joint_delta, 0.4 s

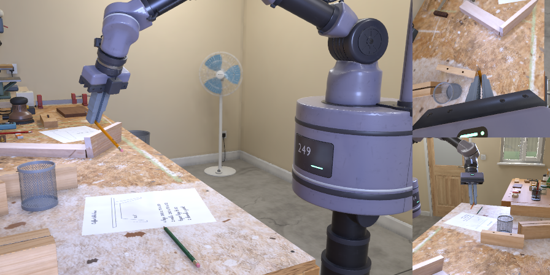R joints 13 57 61 -47 56 58, 671 -249 189, 20 -45 -87, -91 -41 0, 7. Torso joints 261. Camera 863 793 368, -43 -87 -22, -90 44 0

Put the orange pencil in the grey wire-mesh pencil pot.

R436538427364455565493
